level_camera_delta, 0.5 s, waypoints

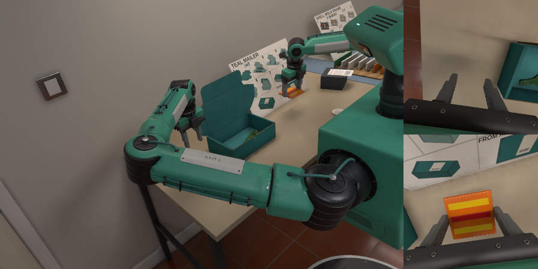R 316 643 1293, -7 99 12, 83 -1 56, 84. L -134 612 937, 0 100 -1, 78 0 63, 50. Base. Camera 1543, -9 53 84, 99 17 0

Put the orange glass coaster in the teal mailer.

R340503387500495500486 L499500500500500500500 B500500500
